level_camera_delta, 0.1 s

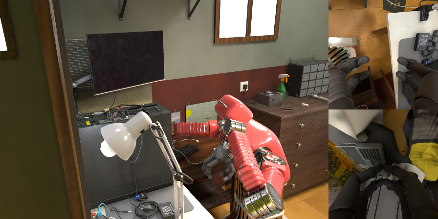R -439 723 1415, -58 79 18, -2 21 -98, 0, tips 19 -9 145, 18 7 144, -18 5 145, -18 -4 146. L 208 646 983, -33 94 -8, -91 -34 -23, 59, tips 19 38 138, 18 -38 138, -18 -38 138, -18 38 138. Camera 758, -1 31 95, 100 3 0

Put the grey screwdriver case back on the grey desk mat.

R500500500500500500501t500501498i500498498m500498497r500502496 L500500500i500500500m500500500r500500500
